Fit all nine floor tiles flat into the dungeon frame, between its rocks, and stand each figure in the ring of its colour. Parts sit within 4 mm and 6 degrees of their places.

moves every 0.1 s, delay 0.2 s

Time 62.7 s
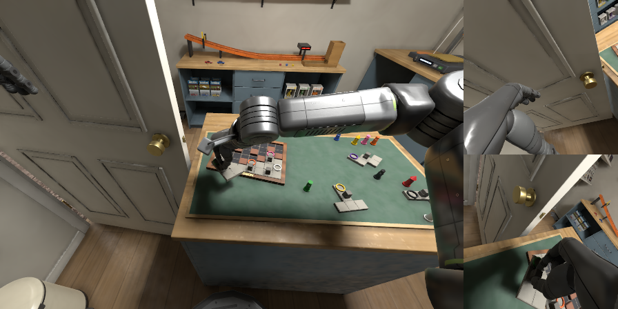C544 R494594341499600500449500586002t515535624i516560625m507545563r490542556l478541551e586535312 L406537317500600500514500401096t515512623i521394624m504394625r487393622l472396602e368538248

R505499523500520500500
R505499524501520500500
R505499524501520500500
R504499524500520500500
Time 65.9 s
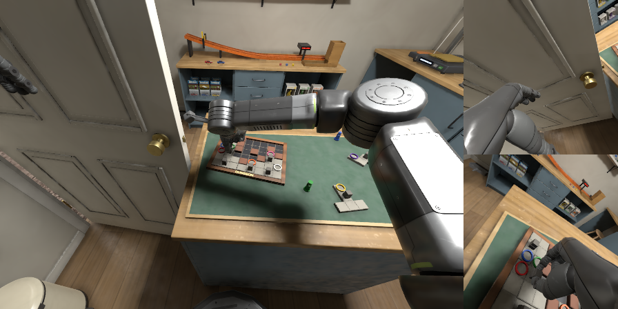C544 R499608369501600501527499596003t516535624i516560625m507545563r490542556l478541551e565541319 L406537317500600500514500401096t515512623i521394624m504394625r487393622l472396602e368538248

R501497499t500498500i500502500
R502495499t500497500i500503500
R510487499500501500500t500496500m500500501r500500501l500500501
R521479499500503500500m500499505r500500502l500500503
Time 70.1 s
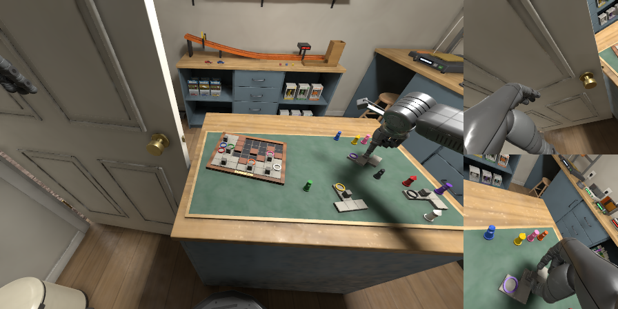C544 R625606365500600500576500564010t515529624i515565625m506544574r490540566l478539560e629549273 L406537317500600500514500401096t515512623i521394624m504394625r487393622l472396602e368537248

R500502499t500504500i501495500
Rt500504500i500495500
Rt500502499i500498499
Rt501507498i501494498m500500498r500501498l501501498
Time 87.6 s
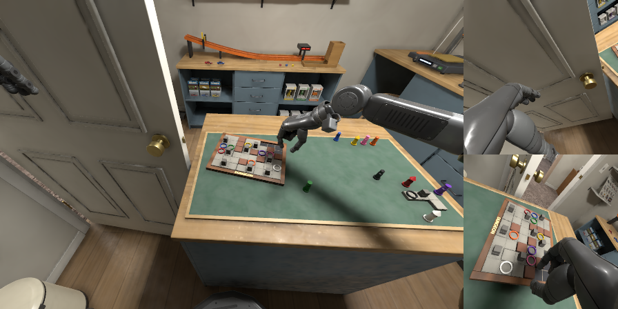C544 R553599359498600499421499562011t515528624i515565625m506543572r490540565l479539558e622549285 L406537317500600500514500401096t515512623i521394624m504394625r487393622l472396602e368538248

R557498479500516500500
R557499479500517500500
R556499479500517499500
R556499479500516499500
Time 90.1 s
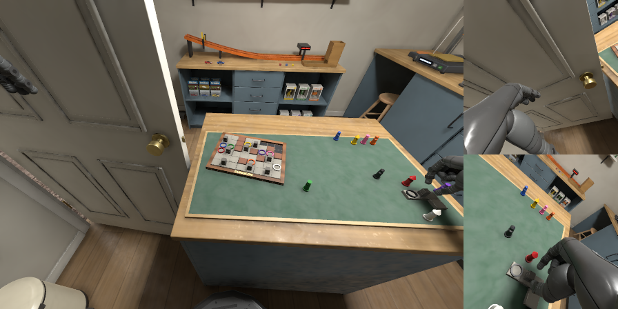C544 R647604326500600499505501600011t515528625i515565625m506543574r490540566l479539559e635564226 L406537317500600500514500401096t515512623i521394624m504394625r487393622l472396602e368538249

R499509500
R499504500t500506499i500496500
Rt500506499i500495500
Rt500501500i500497500
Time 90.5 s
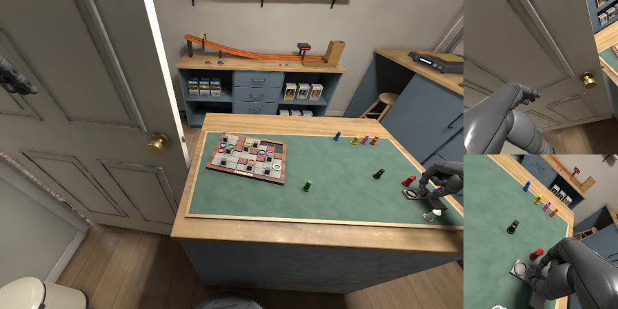C544 R647609326500600499505501600004t515533625i516562625m506543574r490540566l479539559e635564226 L406537317500600500514500401096t515512623i521394624m504394625r487393622l472396602e368538249

Rt501504499i501495499
Rt501509497i502491496m500500498r500500497l500500498
Rt501514495i502488495m500500497
Rt501513496m500500497r500500497l501500497
Rt501513496i502488496m500500497r500500497l501501497
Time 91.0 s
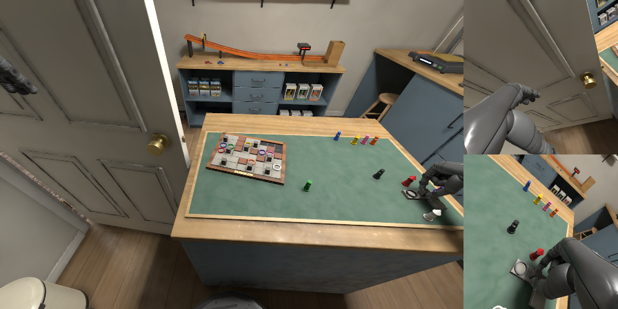C544 R647609326500600499505501600002t515534624i516560625m506543573r490540565l479539558e635564226 L406537317500600500514500401096t515512623i521394624m504394625r487393622l472396602e368538249

Rm500500497r500500497
R498499501m500500497r500500497l500500498
R497499502m500500497r500500497l500500498
hold
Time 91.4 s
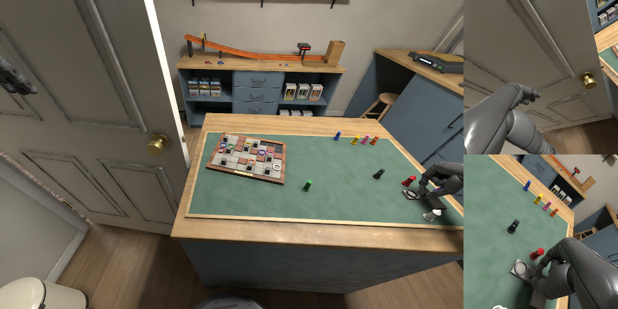C544 R647609326500600499505501600001t515535624i516560625m506543569r490540561l479540555e635564226 L406537317500600500514500401096t515512623i521394624m504394625r487393622l472396602e368538249

Ri501488496m500500497r500501497l500501498
hold
Rm500500497l500501498
R499497500
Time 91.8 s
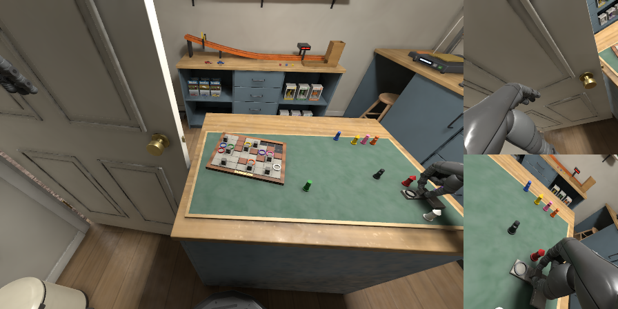C544 R646609326500600499505501600001t515535624i516560625m506544566r490540558l478540553e635564226 L406537317500600500514500401096t515512623i521394624m504394625r487393622l472396602e368538249

R499486500m500501498r500501499l500501499
R496473502
R485465509e502498511
R471466515500501500500r500501499e502498515
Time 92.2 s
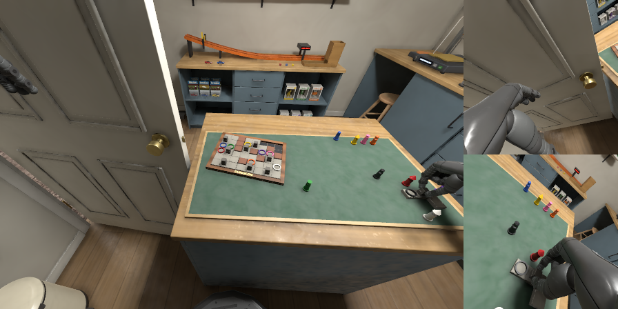C544 R646606326500600499505501600002t515535624i516560625m506544563r490541557l478541551e635564226 L406537317500600500514500401096t515512623i521394624m504394625r487393622l472396602e367538249

R459476522500503500500
R453488525500503500500
R450498526499503500500
R449499527500503500500
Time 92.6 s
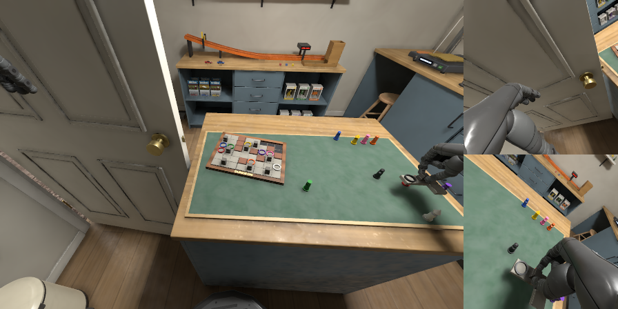C544 R634595333500600500507500600002t515535624i516560625m506545563r490542556l478542551e636561234 L406537317500600500514500401096t515512623i521394624m504394625r487393622l472396602e368538249

R449499527500503500500
R450499526500503500500
R449499526500503500500
R449499526500503500500
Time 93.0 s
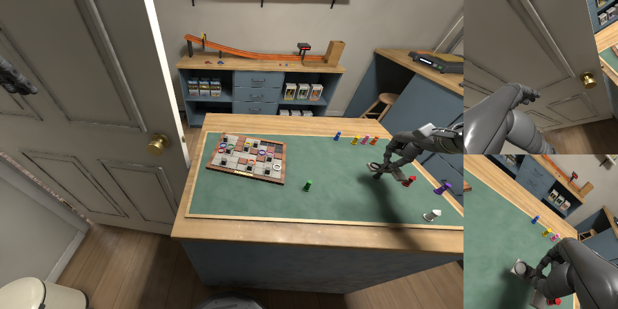C544 R614595343500600499511501599002t515535624i516560625m506545563r490542556l478542551e636557247 L406537317500600500514500401096t515512623i521394624m504394625r487393622l472396602e368538249

R450499526500503500500
R449499526500503500500
R450499526501503500500e483487548
R450499526501503500500
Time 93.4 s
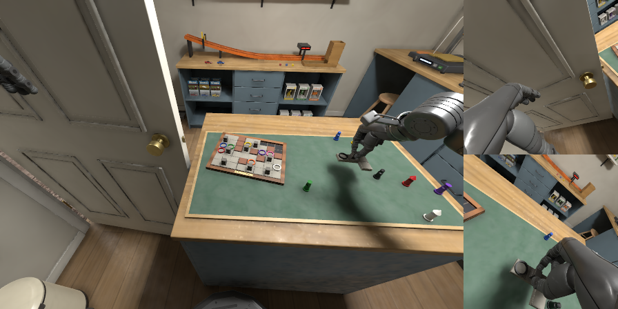C544 R594595354500600499515501599002t515535624i516560625m506545563r490542556l478542551e632552266 L406537317500600500514500401096t515512623i521394624m504394625r487393622l472396602e368538248

R450498526501503500500
R449499526500503500500
R451499526500503500500
R450500525500503500500e464491543
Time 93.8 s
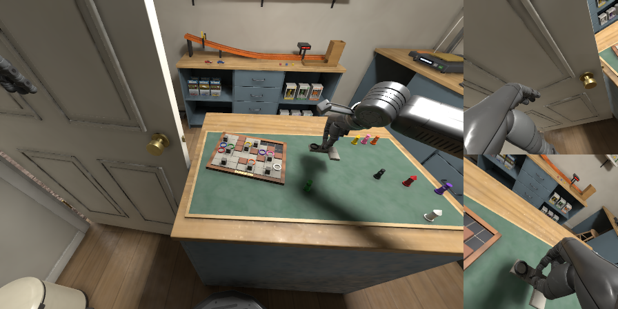C544 R574594364500600499520501598002t515535624i516560625m506545563r490542556l478542551e622548285 L406537317500600500514500401096t515512623i521394624m504394625r487393622l472396602e368538248

R451502525500503501500e461491540
R451504525500503500500
R456509522500503500500
R462513518501502500500
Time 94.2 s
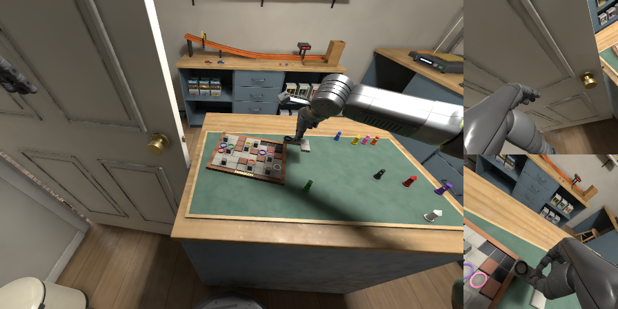C544 R554596375500600499524501597002t515535624i516560625m506545563r490542556l478542551e607545301 L406537317500600500514500401096t515512623i521394624m504394625r487393622l472396602e368538248

R475515512
R487514507
R497509502
hold
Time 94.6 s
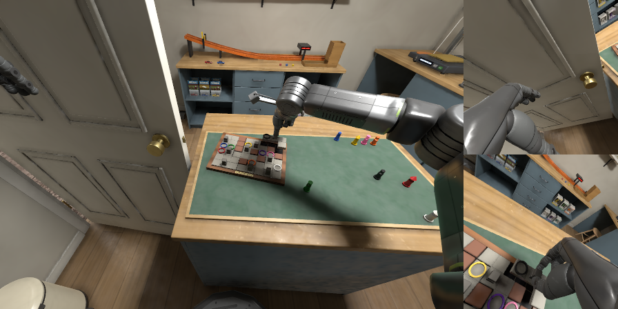C544 R541601382500600499526501597002t515535624i516560625m506545563r490542556l478542551e597547309 L406537317500600500514500401096t515512623i521394624m504394625r487393622l472396602e368538248

hold
R500499499500501500500
R500499499
hold
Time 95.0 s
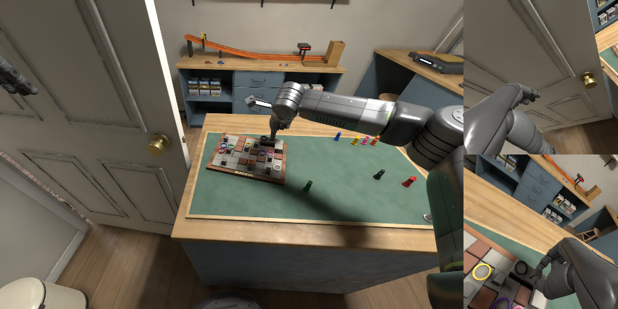C544 R540603382500600499526501597002t515535624i516560625m506545563r490542556l478542551e596548309 L406537317500600500514500401096t515512623i521394624m504394625r487393622l472396602e368538248

R502499498
R503500496500501500500
R504501496
R502502497500501500500
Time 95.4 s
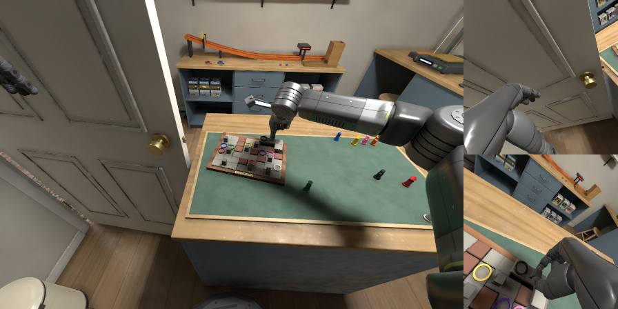C544 R540603382500600499527501596002t515535624i516560625m506545563r490542556l478542551e596548309 L406537317500600500514500401096t515512623i521394624m504394625r487393622l472396602e368538248

R501504498
R500506499
R501507499
R501507500
